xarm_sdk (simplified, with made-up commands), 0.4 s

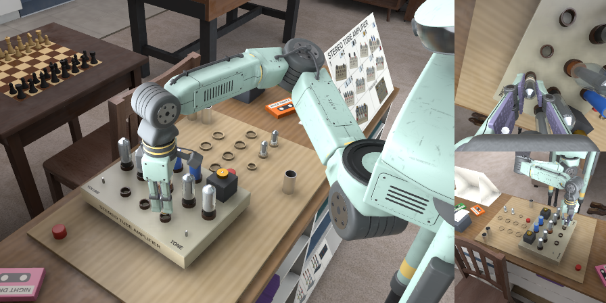R 616 112 126, 0 0 -100, 44 -90 0, 19. Base. Camera 170 595 785, 40 -67 -62, -84 -54 4
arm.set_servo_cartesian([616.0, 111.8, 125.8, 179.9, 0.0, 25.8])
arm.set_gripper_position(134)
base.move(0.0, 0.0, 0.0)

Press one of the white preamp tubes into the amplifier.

arm.set_servo_cartesian([616.8, 111.4, 107.5, 179.9, 0.0, 25.9])
arm.set_gripper_position(65)
base.move(-0.2, -0.1, 0.0)
